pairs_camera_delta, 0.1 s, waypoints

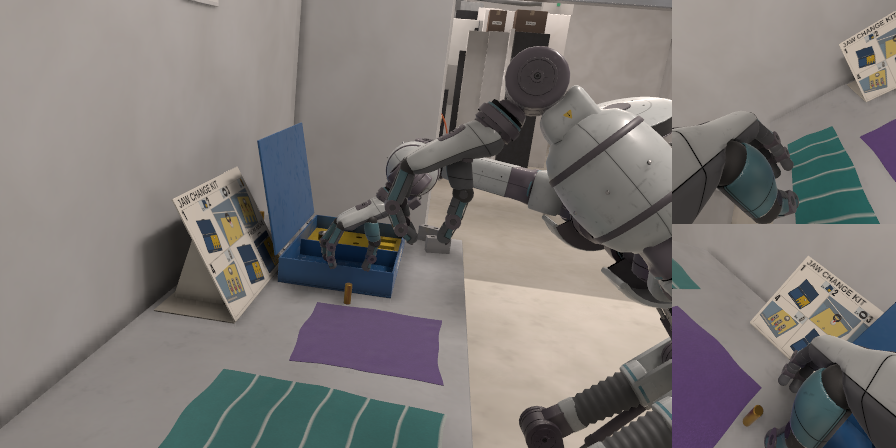R 33 93 1499, -15 95 27, -98 -12 -13, 63, tips 22 16 153, 33 100 155, 9 100 154. L 134 8 895, -8 96 27, 100 8 2, 29, tips 22 -33 154, 34 -82 155, 9 -82 155. Base. Camera 598, 8 -96 -27

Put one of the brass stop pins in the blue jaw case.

R: position x=+0 y=+0 z=-4 rotation rx=+0.0 ry=+0.2 rz=+0.1 grip=+1 thumb thumb_x=+0 thumb_y=+0 thumb_z=+0 index index_x=+1 index_y=+0 index_z=+0 middle middle_x=+0 middle_y=+0 middle_z=+0 | L: position x=+0 y=-1 z=+1 rotation rx=+0.0 ry=+0.0 rz=+0.1 grip=+1 thumb thumb_x=+0 thumb_y=+1 thumb_z=+0 index index_x=+0 index_y=+0 index_z=+0 middle middle_x=+0 middle_y=+0 middle_z=+0 | base forward=+0 left=+0 turn_left=+0.0
